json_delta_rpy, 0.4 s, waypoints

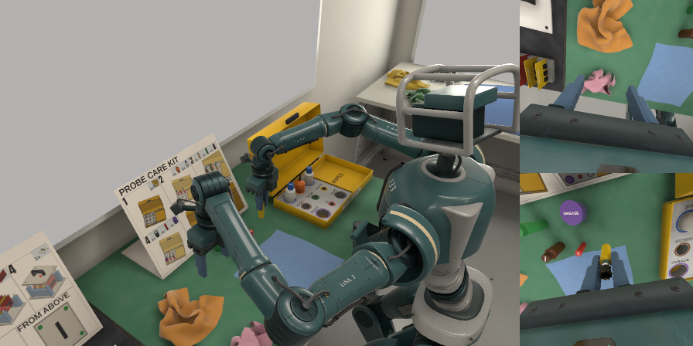R 506 80 928, 2 -1 -100, 2 -100 1, 17. L 380 441 1048, 1 1 -100, 0 -100 -1, 69. Base. Camera -109 932 1753, 49 -67 -56, -81 -59 0

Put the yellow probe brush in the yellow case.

{"right": {"position": {"x": -24.3, "y": -49.0, "z": 25.6}, "rotation": {"roll": -0.3, "pitch": 0.5, "yaw": 0.4}, "grip": 0.13}, "left": {"position": {"x": -0.1, "y": -0.6, "z": 0.3}, "rotation": {"roll": -0.4, "pitch": 0.6, "yaw": -0.3}}, "base": {"forward": -0.6, "left": -0.1, "turn_left": 0.0}}
